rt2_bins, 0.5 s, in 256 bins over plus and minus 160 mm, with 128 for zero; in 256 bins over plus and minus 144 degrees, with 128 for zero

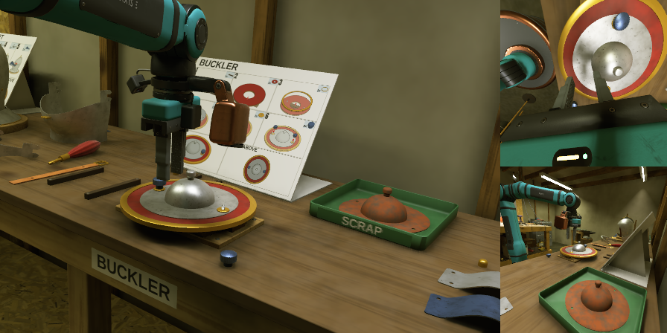R 429 262 109, 0 1 -100, 86 52 0, 35. Camera 58 -403 342, 61 74 -28, 79 -61 7

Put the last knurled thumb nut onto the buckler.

0 133 57 116 128 128 170 173
